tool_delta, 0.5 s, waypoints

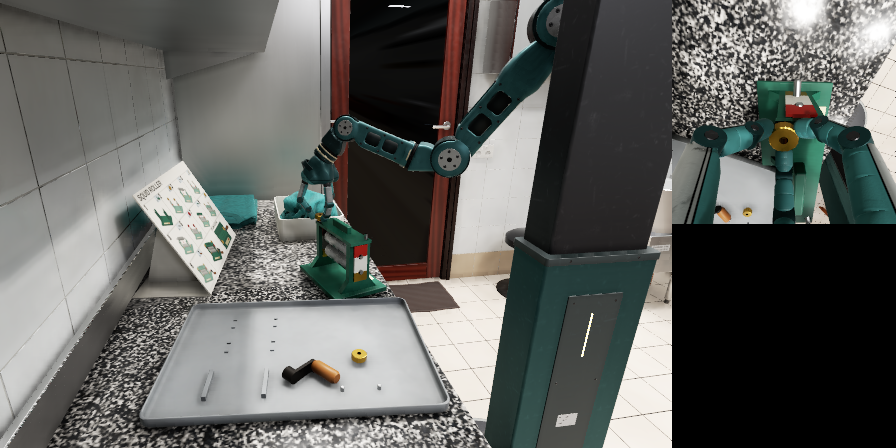R -41 351 1072, 0 100 0, 100 0 -2, 24, tips 0 -20 151, 17 10 151, -17 10 151. Base. Camera 1358, 0 33 94, 100 -1 0

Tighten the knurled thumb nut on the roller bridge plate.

R501500499500500486505t500496501i503502500m497502500
